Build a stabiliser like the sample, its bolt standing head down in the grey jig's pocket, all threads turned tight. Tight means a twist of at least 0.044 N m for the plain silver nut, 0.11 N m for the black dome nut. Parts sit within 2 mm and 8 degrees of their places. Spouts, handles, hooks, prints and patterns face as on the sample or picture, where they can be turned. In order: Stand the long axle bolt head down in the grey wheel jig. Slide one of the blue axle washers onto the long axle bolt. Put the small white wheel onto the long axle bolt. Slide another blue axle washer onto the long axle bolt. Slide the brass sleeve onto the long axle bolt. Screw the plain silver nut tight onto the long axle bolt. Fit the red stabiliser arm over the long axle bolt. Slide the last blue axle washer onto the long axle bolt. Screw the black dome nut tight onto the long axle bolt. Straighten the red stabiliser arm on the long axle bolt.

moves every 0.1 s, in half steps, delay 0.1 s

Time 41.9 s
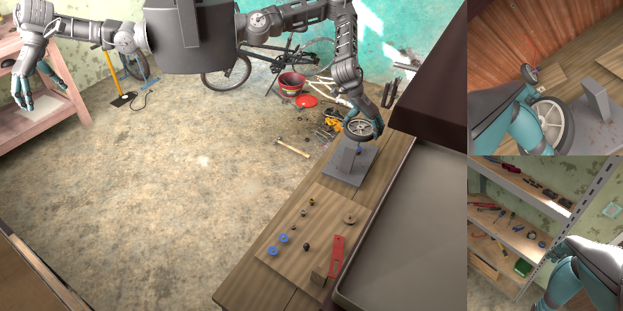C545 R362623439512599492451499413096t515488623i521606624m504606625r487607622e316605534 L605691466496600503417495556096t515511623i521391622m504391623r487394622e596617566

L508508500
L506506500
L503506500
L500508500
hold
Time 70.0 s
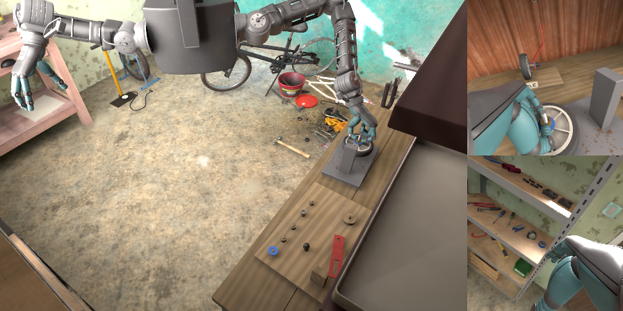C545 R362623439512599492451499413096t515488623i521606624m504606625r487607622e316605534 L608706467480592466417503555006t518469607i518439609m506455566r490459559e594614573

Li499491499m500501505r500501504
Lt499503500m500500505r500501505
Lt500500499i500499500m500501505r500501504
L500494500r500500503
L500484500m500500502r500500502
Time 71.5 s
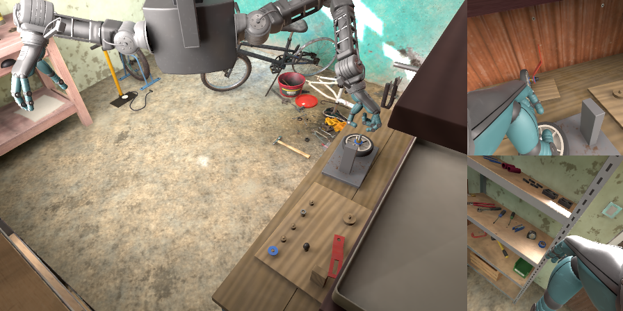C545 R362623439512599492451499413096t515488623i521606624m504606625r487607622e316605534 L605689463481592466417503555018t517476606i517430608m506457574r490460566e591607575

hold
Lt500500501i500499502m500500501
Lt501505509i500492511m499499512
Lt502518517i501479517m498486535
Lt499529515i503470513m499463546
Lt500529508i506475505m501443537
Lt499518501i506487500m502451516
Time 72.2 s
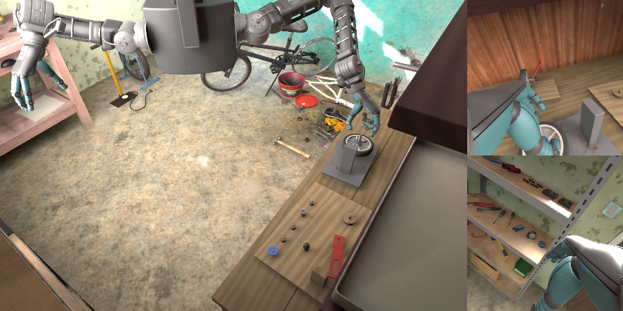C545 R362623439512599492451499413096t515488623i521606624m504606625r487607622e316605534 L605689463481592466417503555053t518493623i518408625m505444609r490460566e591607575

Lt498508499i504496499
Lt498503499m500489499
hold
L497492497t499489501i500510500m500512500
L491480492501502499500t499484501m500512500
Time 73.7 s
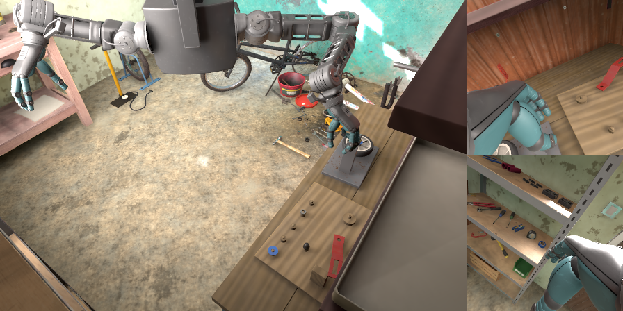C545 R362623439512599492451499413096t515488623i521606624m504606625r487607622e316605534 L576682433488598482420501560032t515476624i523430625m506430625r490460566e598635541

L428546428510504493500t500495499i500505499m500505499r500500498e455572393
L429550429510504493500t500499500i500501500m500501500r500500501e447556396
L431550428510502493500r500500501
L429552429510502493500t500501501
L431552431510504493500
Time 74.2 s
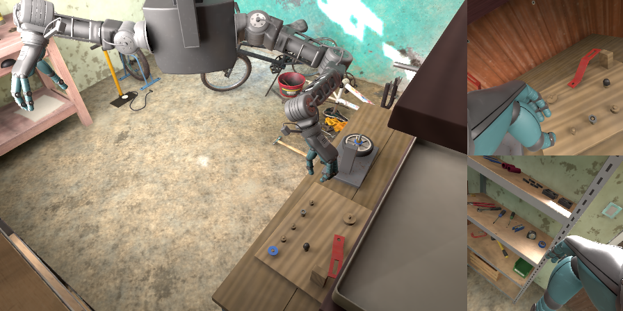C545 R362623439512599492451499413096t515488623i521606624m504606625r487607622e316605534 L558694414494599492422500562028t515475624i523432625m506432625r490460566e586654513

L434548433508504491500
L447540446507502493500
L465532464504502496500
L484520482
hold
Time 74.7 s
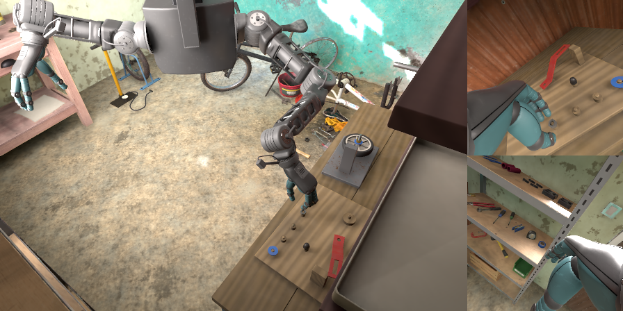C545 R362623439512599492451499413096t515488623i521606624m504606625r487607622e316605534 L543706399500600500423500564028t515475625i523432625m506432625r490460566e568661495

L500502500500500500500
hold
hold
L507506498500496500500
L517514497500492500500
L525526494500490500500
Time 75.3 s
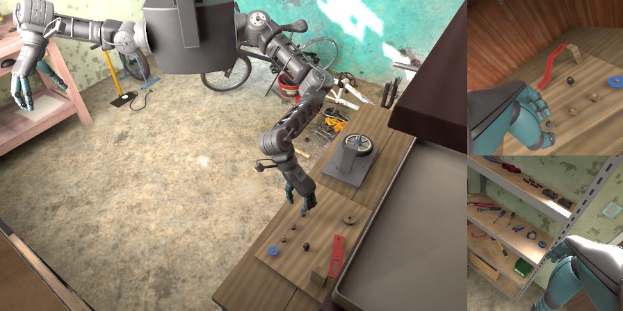C545 R362623439512599492451499413096t515488623i521606624m504606625r487607622e316605534 L543707398500600500423500563028t515475625i523432625m506432625r490460566e567661494

L527532492500490500500
L518528495500492500500
L507522498
L500512500
hold
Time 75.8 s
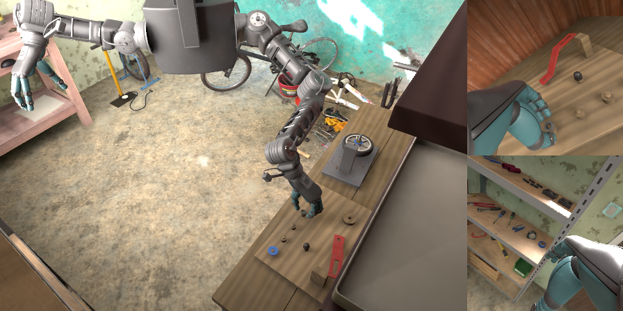C545 R362623439512599492451499413096t515488623i521606624m504606625r487607622e316605534 L548714397500600500418500558028t515475625i523432625m506432625r490460566e566664494

L500500500
hold
Lt500493500i500506500m500506500
Lt500496500i500503500m500502500
Lt500492498i500503499m500503499r500500498
Lt500494500i500506500m500505500r500500499
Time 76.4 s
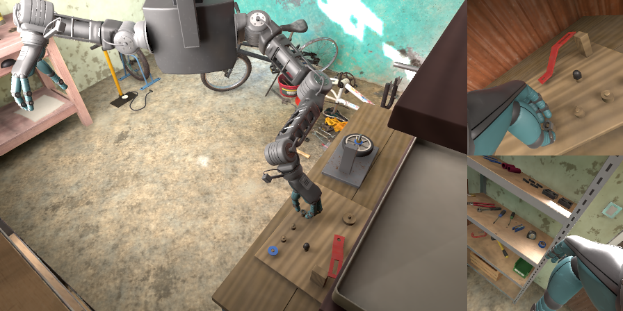C545 R362623439512599492451499413096t515488623i521606624m504606625r487607622e316605534 L548715397500600500418500558020t515471625i523435626m506435625r490460566e566664494

Lt500496500i500505500m500505500r500500501
Lt500503500m500504500r500500501
Lt500499500m500501500
Lt501493498i500503499m500502499r500500499
Lt501488497i500504499m500503498r500500497
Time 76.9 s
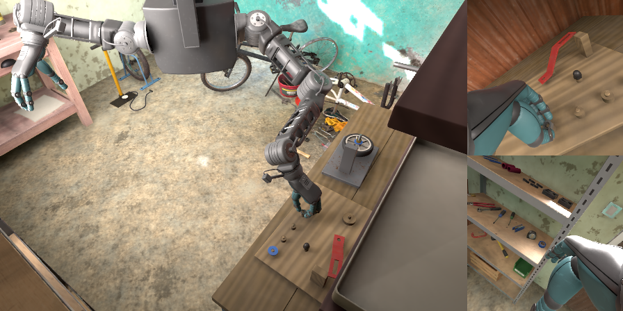C545 R362623439512599492451499413096t515488623i521606624m504606625r487607622e316605534 L548715397500600500418500558014t515469624i524439626m506440625r490460566e566664494

Lt501490497
Li499505499r500500497
Lt501493499m500502500r500500497
Lt501495499i499504499m500501500
Lr500500497
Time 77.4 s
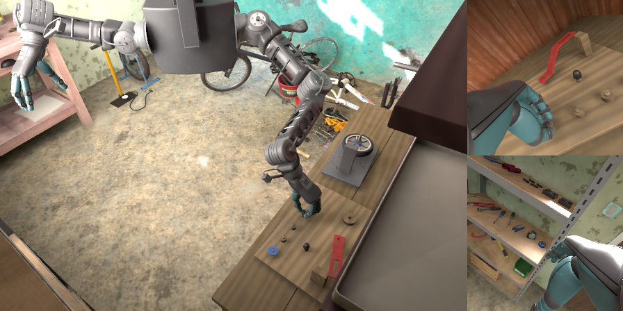C545 R362623439512599492451499413096t515488623i521606624m504606625r487607622e316605534 L547715397500600500418500558011t515466624i524439626m506441624r490460562e566664494

Lr500499498
L500498500r500499498
L500490500
L501480501
L506472506500496500500e511484500
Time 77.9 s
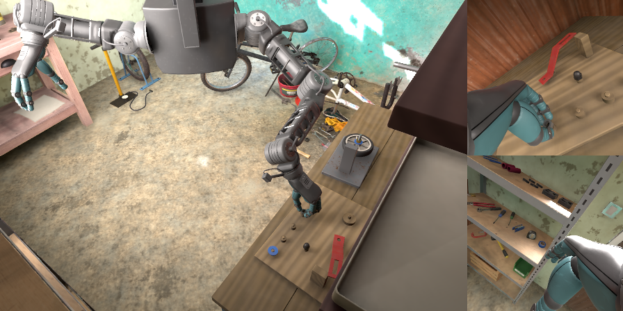C545 R362623439512599492451499413096t515488623i521606624m504606625r487607622e316605534 L548714397500600500418500558011t515466624i524439626m506440625r490459559e566664494

L512466514500490500500
L529456531500478500500
L545452549500468500500
L555448561500462500500
L558446564503458500500t502493498i499505498r500499499
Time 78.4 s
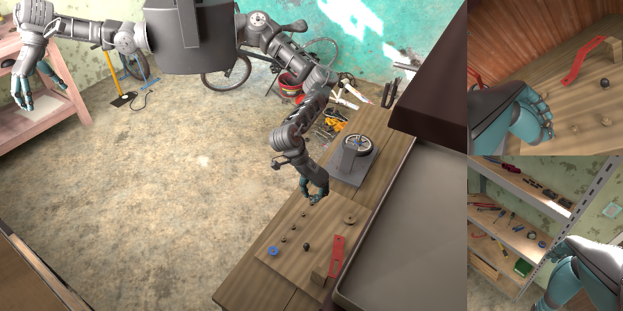C545 R362623439512599492451499413096t515488623i521606624m504606625r487607622e316605534 L555703405500600499409500542011t515466624i524439626m506440625r490459559e571660497

L558442564503458500500t502492497m500502499
L558442564500458500500i499506498r500499498
L559444565500458500500t502492498e537460528
L559444565501458499500e547418529
L564450567501456499500i498506498e550396534
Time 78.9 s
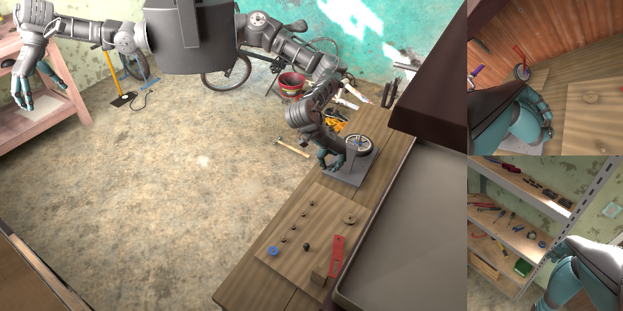C545 R362623439512599492451499413096t515488623i521606624m504606625r487607622e316605534 L570688423500600499400500504011t515466624i524439626m506441625r490457557e581654505

L566464572503454500500e543404542
L568480576501456501500e538426553
L569490578501458501500e532444556
Re501500499 L569498578501458501500e527458556
Re500500500 L571500576501456499500t501493498m500501500e521466556
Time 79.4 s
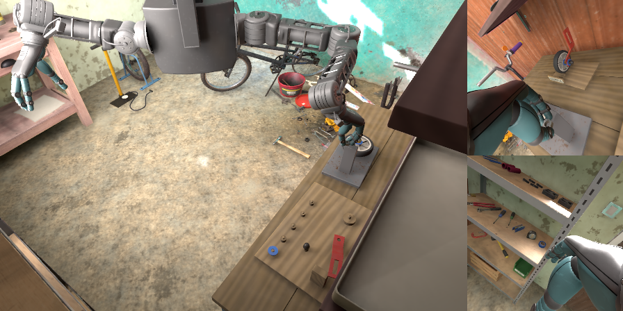C545 R362623439512599492451499413096t515488623i521606624m504606625r487607622e316605534 L588681443500600500407500464011t515466624i524439626m506441625r490457557e592632517

L569504575501456499500t501494498i499505498e517478555
Re501498499 L566512572501458501500t501495498r500500501e515486553
L556534563501460501500m500501500e511498541
L545550549500462500500
L528546532501472499500i500504499
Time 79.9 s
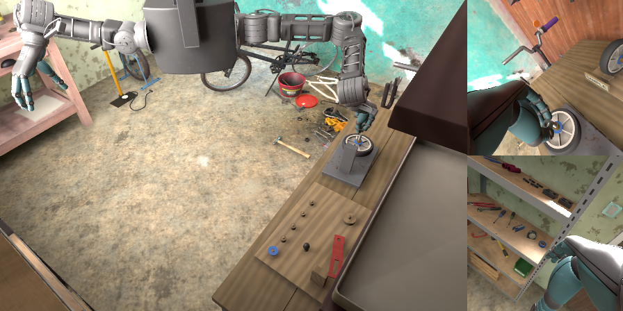C545 R362623439512599492451499413096t515488623i521606624m504606625r487607622e316606534 L604686461499600500427499431012t515466624i523439625m506441625r490457557e597627531

L514530517501484499500
L506514506
L501506501500498500500
hold
hold
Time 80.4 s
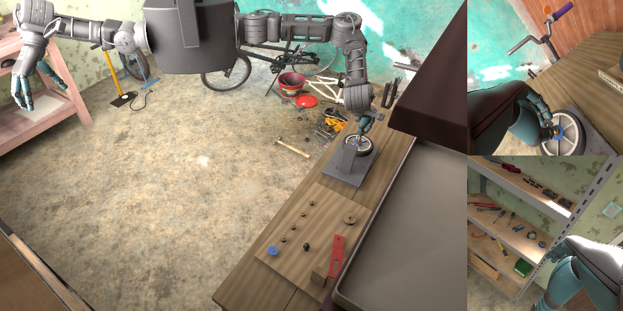C545 R362623439512599492451499413096t515488623i521606624m504606625r487607622e316605534 L607692465500600500435500424011t515466624i524439625m506440625r490457557e597629533

L500504500
L499510504
L499514507
L500514508
L500512506
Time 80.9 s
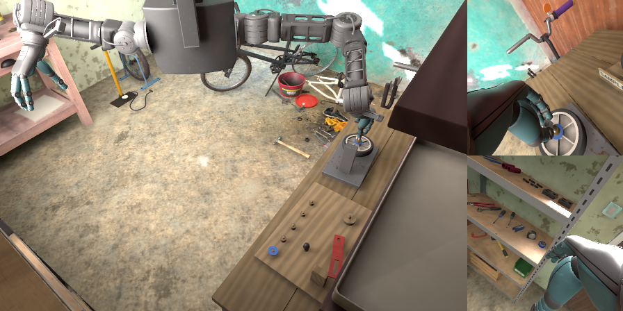C545 R362623439512599492451499413096t515488623i521606624m504606625r487607622e316605534 L607694466500600500435500424011t515466624i524439625m506440625r490457557e597629533

L500510506
L500508503
L500510500
hold
L500502500
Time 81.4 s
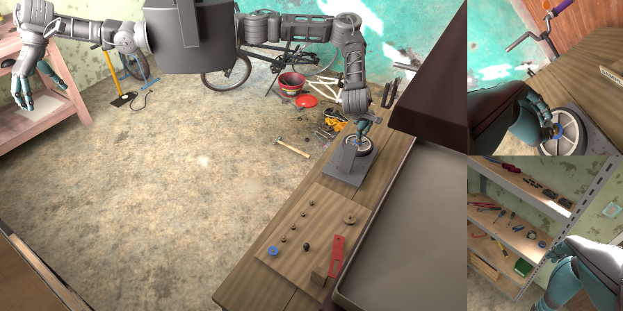C545 R362623439512599492451499413096t515488623i521606624m504606625r487607622e316605534 L607697466500600500435500424011t515466624i524439625m506440625r490457557e597629534

hold
hold
L500508500
L500514500
L499516501
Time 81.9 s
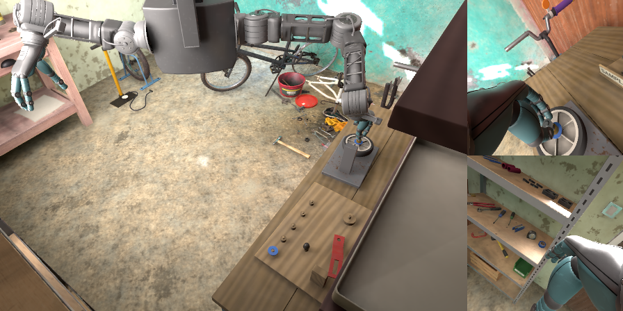C545 R362623439512599492451499413096t515488623i521606624m504606625r487607622e316605534 L607698466500600500435500424011t515466624i524439625m506440625r490457557e597630534

L500514500
L500510500
Lt502495499i498505499m500502499r500501501
Lt502494499i498506499
Lt502493499r500500499
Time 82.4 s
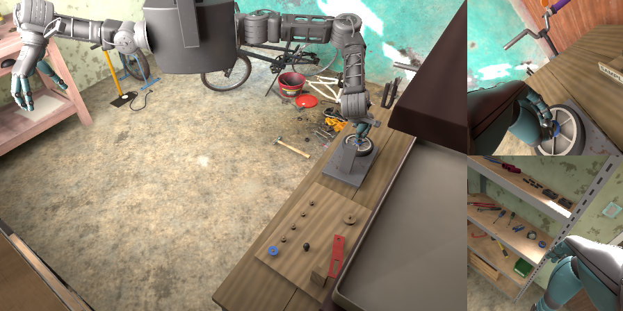C545 R362623439512599492451499413096t515488623i521606624m504606625r487607622e316605534 L607700466500600500435500424011t515466624i524439625m506441625r490458558e597630533

L500502500500502500500t502491498i499507498m500503499
L499502501500518500500t502490497m500503498r500499498
L499502501500538500500i499508497
L500504503500566500500t502490497
L501502501499590501500
L500502503500606500500
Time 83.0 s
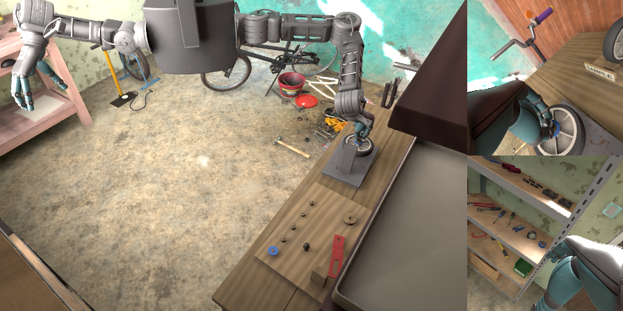C545 R362623439512599492451499413096t515488623i521606624m504606625r487607622e316605534 L607700466500600500417500444010t515465624i524439625m506442624r490457556e598630539

L500502503500612500500e496516605
L499502501500612500500
L499502501500612500500
L500504503500612500500e479510599
L500504503499610501500e480492581
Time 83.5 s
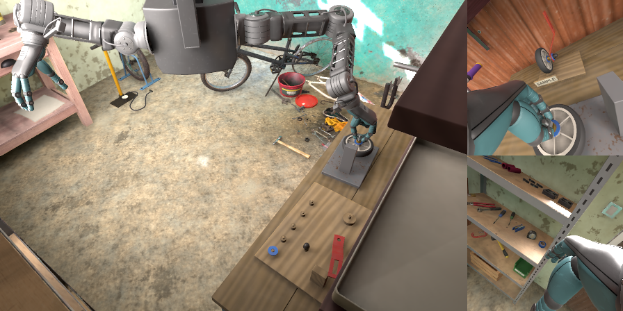C545 R362623439512599492451499413096t515488623i521606624m504606625r487607622e316606534 L607700467500600500408500539010t515465624i524439625m506442624r490457556e597633565

L500504503499598501500e487470551
Re501498499 L500504503500584500500e492454523
L499504501499572501500e497454503
L501504501499560501500
L501502501499546501500
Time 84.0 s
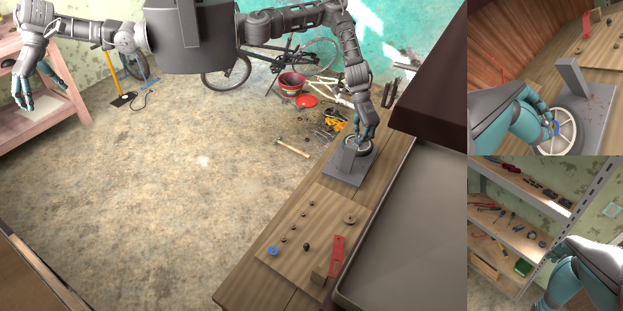C545 R362623439512599492451499413096t515488623i521606624m504606625r487607622e316605534 L607700467500600501467499594010t515465624i524439625m506442624r490457556e594626576

L499502499500526500500m500502500
hold
L499504501
hold
L499504501500504500500
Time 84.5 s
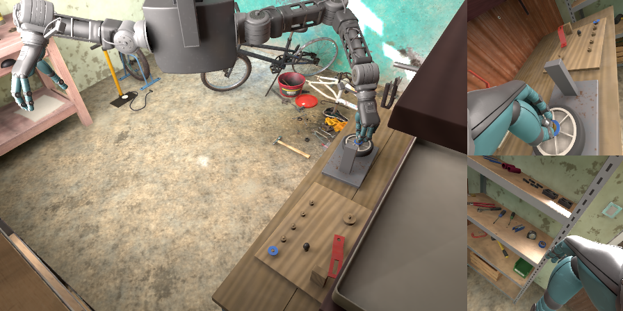C545 R362623439512599492451499413096t515488623i521606624m504606625r487607622e316605534 L608700467500600500488500599010t515465624i524439625m506442624r490457556e594625576

L499504501500520500500
L499504501500536500500
L501504501500554500500
L500504500501566501500e509530476
L499502499500574500500
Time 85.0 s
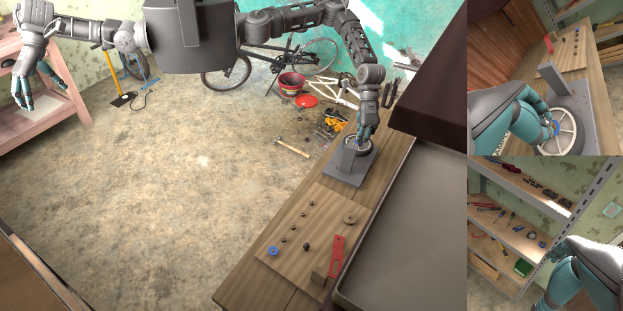C545 R362623439512599492451499413096t515488623i521606624m504606625r487607622e316605534 L608700467501600500512500599010t515465624i524439625m506442624r490457556e595626574

L499502499499586501500
L501502499499596501500
L503502497500606500500
L500502497500610500500
L499502499500612500500
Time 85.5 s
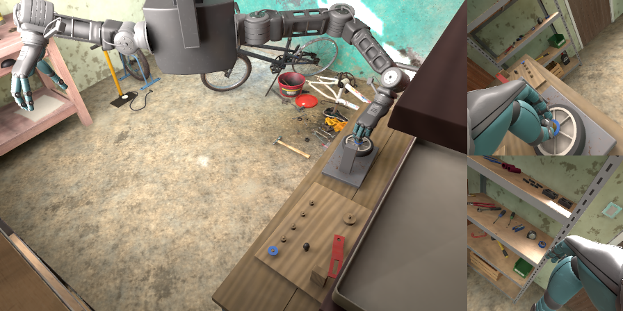C545 R362623439512599492451499413096t515488623i521606624m504606625r487607622e316605534 L609700467501600500579500561010t515465624i524439625m506441625r490457556e598631558

L499502499500612500500
L499502499500610500500e490502398
L499502499501606501500
L499502499503584500500e486492434
L499502499501558499500
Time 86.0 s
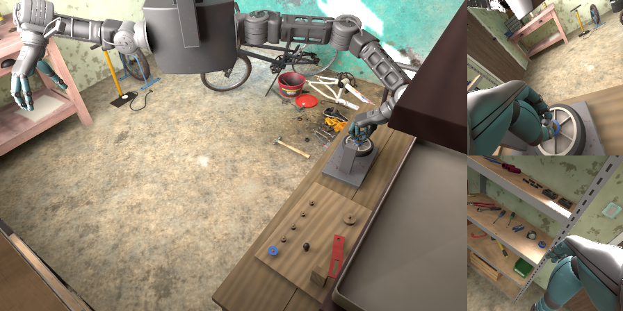C545 R362623439512599492451499413096t515488623i521606624m504606625r487607622e316605534 L608700466500600499594500466010t516465624i524439625m506441625r490457556e597632532

L500502500500530500500
Lt501492498i499507498m500501500
L500502500501502499500t501490497i499508497
L500502500m500502499
hold
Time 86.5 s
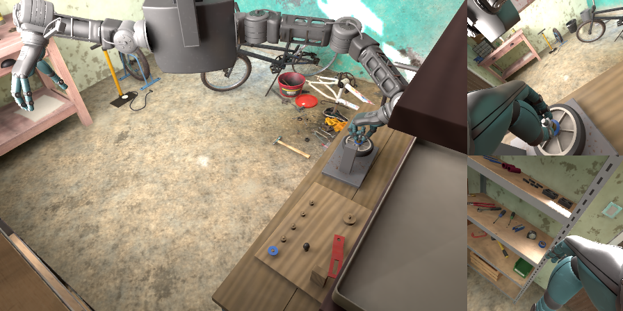C545 R362623439512599492451499413096t515488623i521606624m504606625r487607622e316605534 L608700466500600500582500442010t515465624i524439625m506441625r490457556e595631527

Lt501492498i499506498m500502499
Lt501497499i499502499m500501500
Lt500501500i500499500m500499500
Lt500503500i500497500m500497500
Lt500505500i500495500m500495500
Lt500506500i500495500m500493500r500501504
Li500498500r500501505
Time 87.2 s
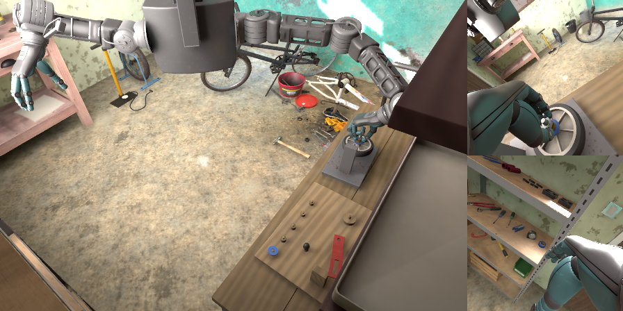C545 R362623439512599492451499413096t515488623i521606624m504606625r487607622e316605534 L608700466500600500582500442016t515468624i524436625m506438625r490457556e595631527

Lr500501505
Lr500501505
Lr500501505
Lr500501504
hold
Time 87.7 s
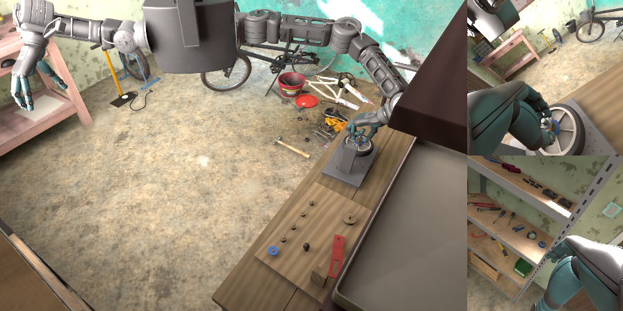C545 R362623439512599492451499413096t515488623i521606624m504606625r487607622e316605534 L608700466500600500582500442024t515473624i524434625m506433625r490459564e595631527

hold
L500500500500482500500
L500500500500458500500
L503500503500428500500
L503498503500402500500
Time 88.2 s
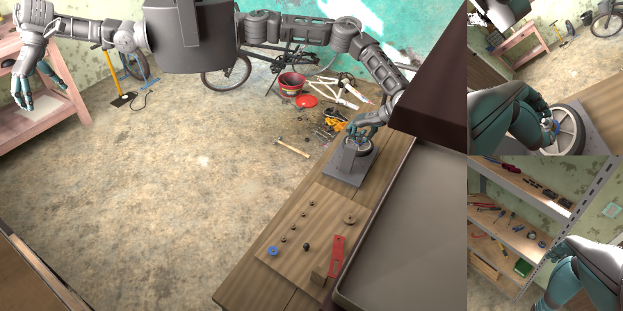C545 R362623439512599492451499413096t515488623i521606624m504606625r487607622e316605534 L608700466500600500592500460024t515473624i524434625m506433625r490460566e596631529

L503498503500388500500
L500498503500384500500e508500613
Re503500500 L499498501497382500500e501508620
L499496501497384500500
L499496501499392501500
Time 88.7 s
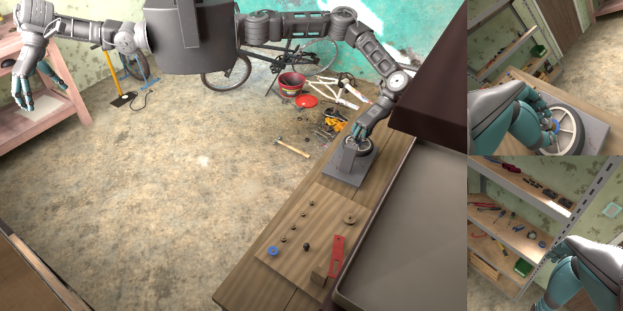C545 R362623439512599492451499413096t515488623i521606624m504606625r487607622e316606534 L608700467501600501581499559024t515473624i524434625m506433625r490460566e599631554

L499500501500400500500
L499498501497412500500
L497498500497424500500
L499500499500432500500e492486528
L499500499500436500500
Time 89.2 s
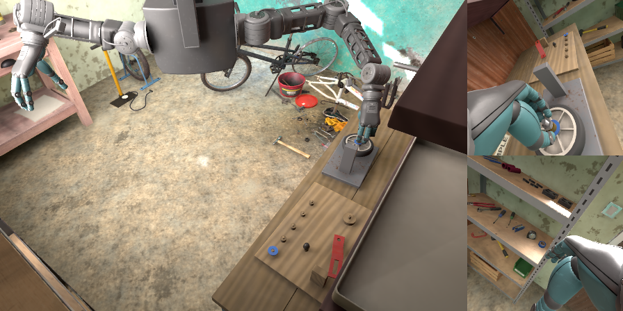C545 R362623439512599492451499413096t515488623i521606624m504606625r487607622e316605534 L608699467500600500512500599024t515473624i524434625m506433625r490460566e595629574

L499500501500436500500
L500500503500436500500e499498504
L500498500500436500500
L500498497500434500500
L501500499500426500500e509514476
